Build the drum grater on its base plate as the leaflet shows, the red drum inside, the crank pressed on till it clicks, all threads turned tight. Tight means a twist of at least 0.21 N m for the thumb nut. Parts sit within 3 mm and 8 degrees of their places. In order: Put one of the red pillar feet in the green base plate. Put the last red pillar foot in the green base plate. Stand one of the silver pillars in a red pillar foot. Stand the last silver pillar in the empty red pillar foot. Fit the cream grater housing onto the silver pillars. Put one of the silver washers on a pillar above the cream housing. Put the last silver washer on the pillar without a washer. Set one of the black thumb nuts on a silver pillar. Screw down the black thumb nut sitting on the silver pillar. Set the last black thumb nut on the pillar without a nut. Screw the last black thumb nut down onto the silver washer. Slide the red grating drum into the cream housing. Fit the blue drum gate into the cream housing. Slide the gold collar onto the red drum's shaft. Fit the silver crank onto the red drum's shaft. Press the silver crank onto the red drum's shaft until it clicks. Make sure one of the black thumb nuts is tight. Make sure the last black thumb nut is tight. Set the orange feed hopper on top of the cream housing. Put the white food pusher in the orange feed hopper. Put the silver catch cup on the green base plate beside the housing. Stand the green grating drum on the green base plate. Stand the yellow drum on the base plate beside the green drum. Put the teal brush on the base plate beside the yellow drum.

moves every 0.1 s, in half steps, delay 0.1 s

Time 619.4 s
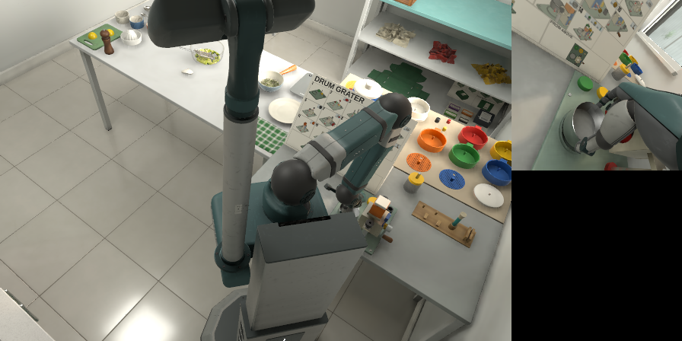C552 R608811453498600500582501557051t515501625i515590625m506545563e597671440

hold
hold
hold
R498500499499498497500
R496500499499494496500
R496502499
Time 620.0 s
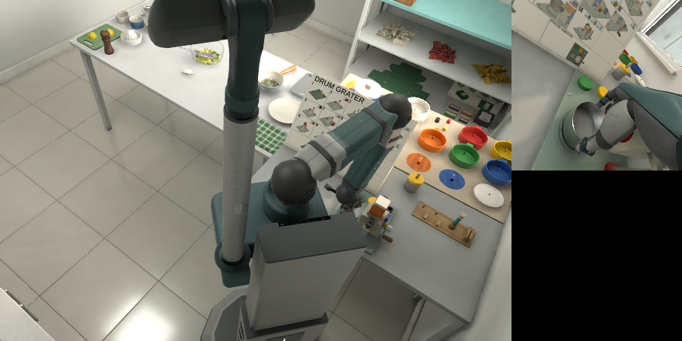C552 R608811453499600500581501558051t515501625i515590625m506545563e597671440

R498506499
R500508500
R500508500t501507500i500492500
Rt500502500i500497500
Rt500499500i500501500
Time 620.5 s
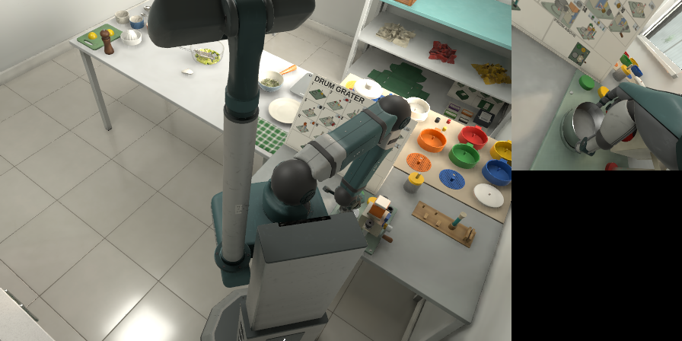C552 R608813453501600499580500559051t516501625i515590625m506545563e597673441

Rt500497500i500503500
Rt500496500i500505500
hold
Rt500499500i500505500m500499504
Rm500498507
Rm500498508
Rt500499500m500500506
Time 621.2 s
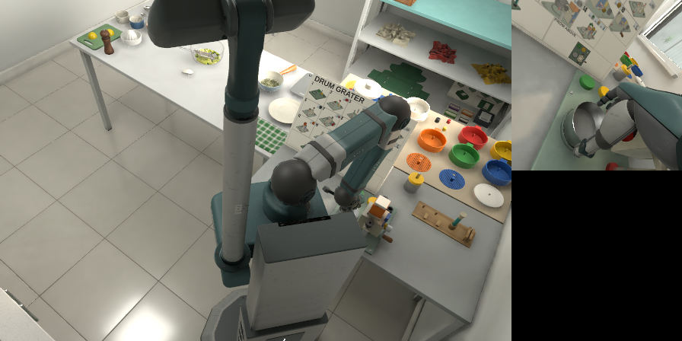C552 R608813453501600499580500559059t515497624i515598625m506543568e597673441

Rm500501505
hold
hold
R500480500
R500460500t500506500i500494500
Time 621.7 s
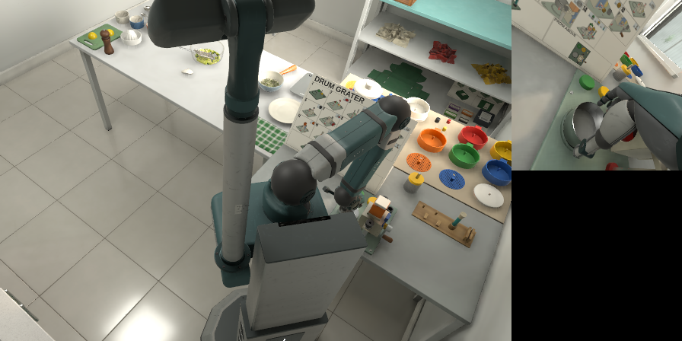C552 R608813453501600499580500559060t515495624i515598625m506544574e597673441

R492454504497498501500t500512500i500488500
R482460508497494501500i500488500
R470466517497490503500t500511500i500488500
R457470525496488505500t500511500i500488500
R447474529495484507500t500511500i500488500
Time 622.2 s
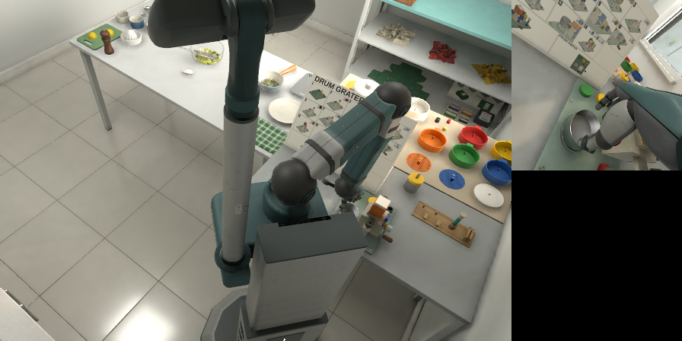C552 R604802455499600497577502563039t515509625i515583625m506544574e593662441

R439478533493482508500t500510500i500488500
R436482536493480508500t500509500i500495500
R435486538493480508500t500508500i500495500
R433488537493480508500t500501499i500495499
R433488537493478508500t500503500i500497500
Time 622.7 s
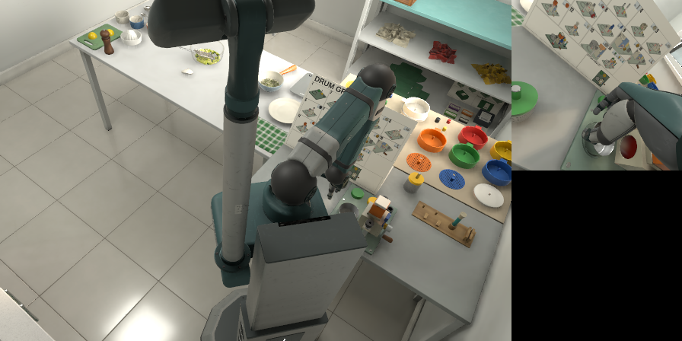C552 R588797463494599491565511575019t515523625i515570625m506544574e582654449

R433488537491478507500t500502499i500497499
R433490537491478507500t500507499i500495499m500500498
R438490537493480506500t500501500i500499500m500500501
R443488534494482504500t500503500i500496500m500500499
R452490527494484504500t500498501i500503501m500500501
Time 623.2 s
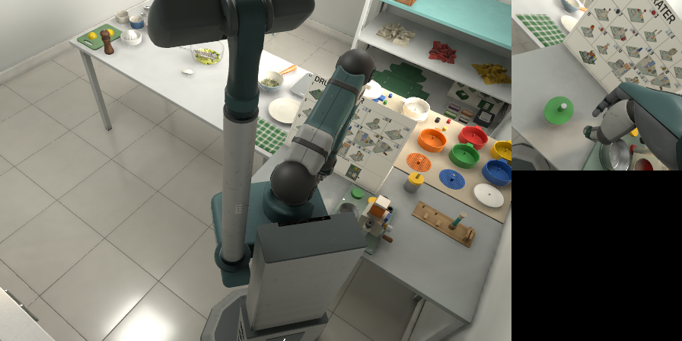C552 R572794472491598482549520585013t515527624i515566625m507544573e568649456

R463492520495488502500
R474494514497492503500
R481494510497494501500
R487496506
R492498504
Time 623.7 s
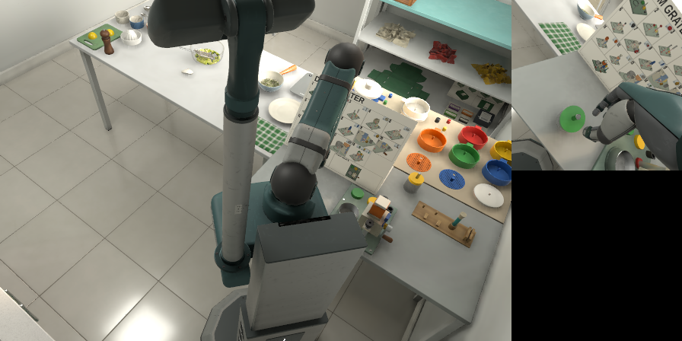C552 R564792476491597478540524588015t515525625i515568625m507544574e560646458

R495498502
R497498503500498500500
R497500501
hold
hold
